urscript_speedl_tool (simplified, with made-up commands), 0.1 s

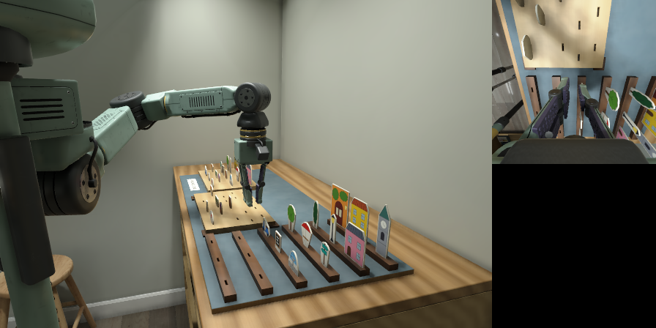R 15 256 728, 0 100 1, 96 0 27, 16. Base. Camera 369, 0 23 97, 100 1 0

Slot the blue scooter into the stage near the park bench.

speedl(in_tool([-0.101, 0.054, 0.039, 0.00, 0.00, 0.00]), a=5)
rq_move(221)
set_base([0.000, 0.000, 0.00])
